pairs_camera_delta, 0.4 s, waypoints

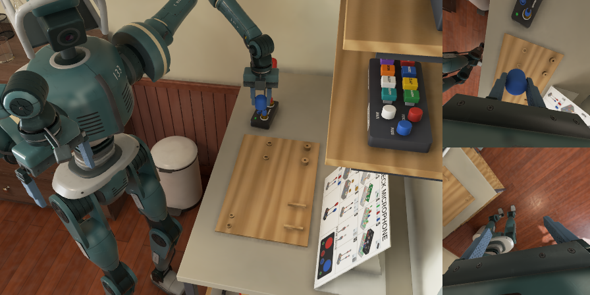R -303 64 850, 6 72 69, -59 58 -55, 110. L 133 -155 1468, 5 72 69, 99 6 -14, 39. Base. Camera 1152, -6 -72 -69

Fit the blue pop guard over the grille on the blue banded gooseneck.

R: position x=+0 y=+0 z=+0 | L: position x=+24 y=-143 z=+86 rotation rx=+0.8 ry=+1.9 rz=+1.3 grip=-8 | base forward=+0 left=+0 turn_left=+0.0
